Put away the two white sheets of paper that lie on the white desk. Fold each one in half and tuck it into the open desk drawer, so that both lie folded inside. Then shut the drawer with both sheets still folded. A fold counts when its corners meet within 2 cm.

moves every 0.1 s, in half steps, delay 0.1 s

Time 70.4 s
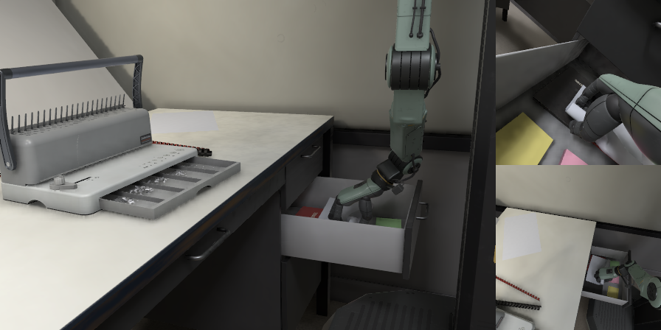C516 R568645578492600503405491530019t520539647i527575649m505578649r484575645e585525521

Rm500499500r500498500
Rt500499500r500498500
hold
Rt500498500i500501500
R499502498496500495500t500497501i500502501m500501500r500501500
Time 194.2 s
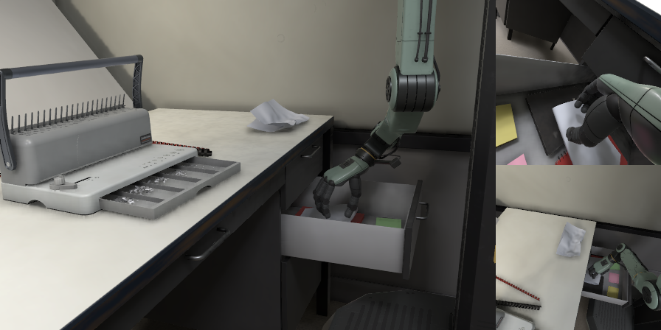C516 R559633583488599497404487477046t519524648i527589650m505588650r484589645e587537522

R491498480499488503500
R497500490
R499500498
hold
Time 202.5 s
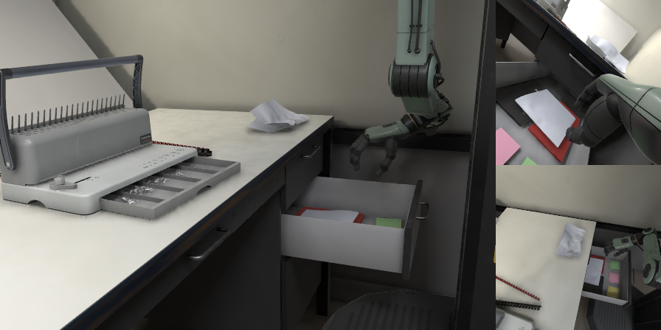C516 R587606609471596505406470519048t520523649i527590650m505590650r484591645e591532536

R496456506491522490500t500489500i500511500m500511500r500511500
R492448509488528489500t500488500i500511500m500511500r500511500
R492442513488530489500i500508500m500508500r500508500
R489438518490532489500
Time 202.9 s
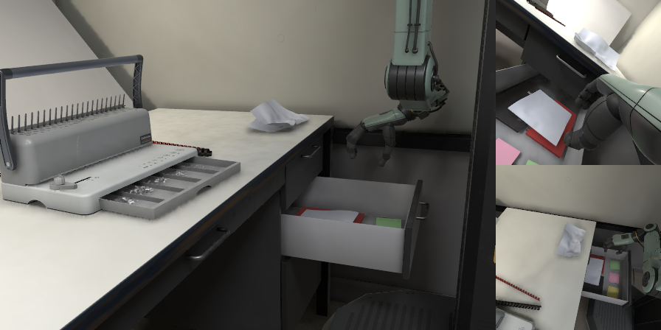C516 R586596610479598502410480538074t519510649i527603650m505603650r483604645e587532528

R488438521490532489500
R482438521492532488500
R477436520492532488500
R473436519492534490500
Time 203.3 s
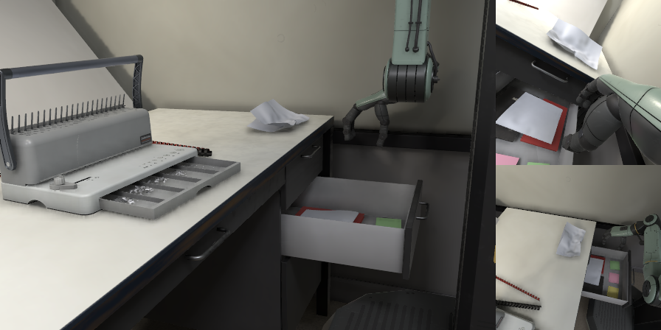C516 R583582615489599498421492560079t519507649i527605650m505605650r483606645e585532521

R466436519495534491500
R461436515496534493500
R456436512496534493500
R451440510496536493500
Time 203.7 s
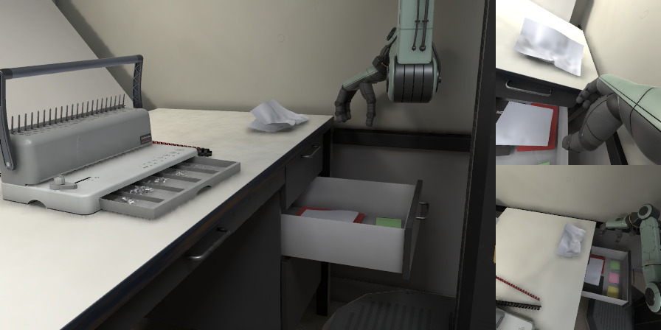C516 R576567618495600495439501579079t520507649i527605650m505605650r483606645e586531518

R447444507498536494500
R446448501499536496500
R446452495499536498500
R447460492500534500500
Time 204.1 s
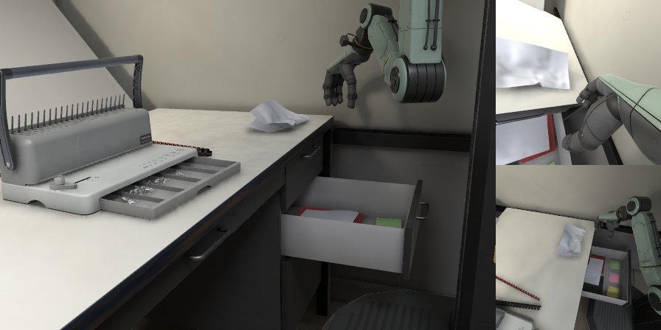C516 R564555619499600494464505593079t520507649i527605650m505605650r483606645e589531518

R447468492498534501500
R449474492498536501500
R451480493500536500500
R452486495500536500500
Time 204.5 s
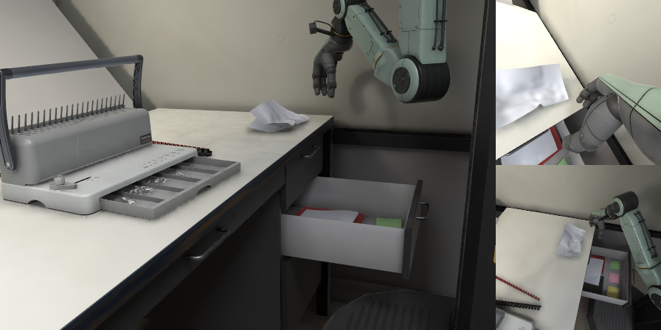C516 R553548617498600494491506599079t520507649i527605650m505605650r483606645e591532523

R452492495500536500500
R449498500500534500500
R449504504499534498500
R452506507499530498500
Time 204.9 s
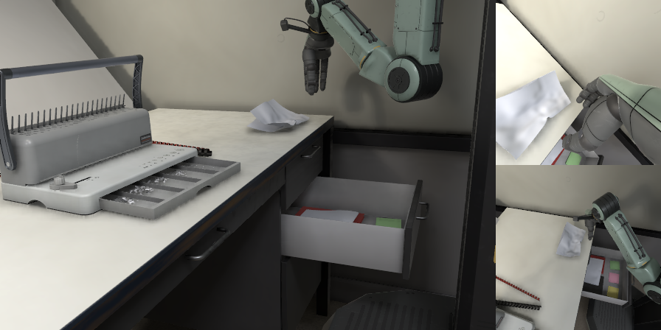C516 R542547617497600495519505598079t520507649i527605650m505605650r483606645e586532531

R457508510499524498500
R470508510499516498500
R479506507500510500500
R489502504500506500500
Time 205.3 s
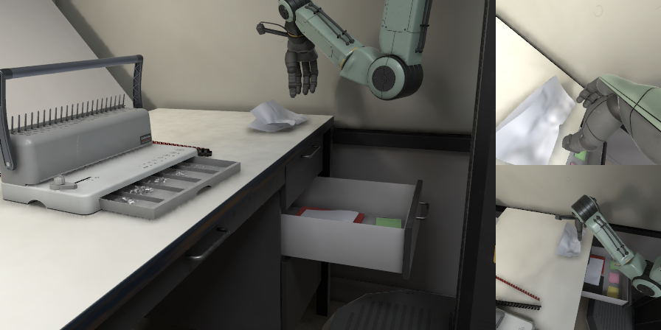C516 R533549619498600496535505594079t520507649i527605650m505605650r483606645e580531537

hold
hold
hold
R501522502494496502500
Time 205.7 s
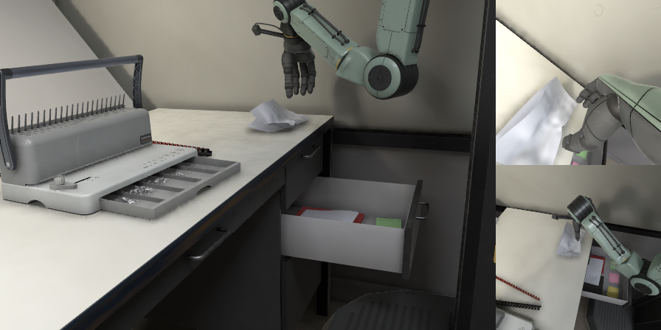C516 R533549619498600496537505593079t520507649i527605650m505605650r483606645e579531538

R501544504489494504500
R502554506487494504500
R500554506489494506500
R499548503495496504500
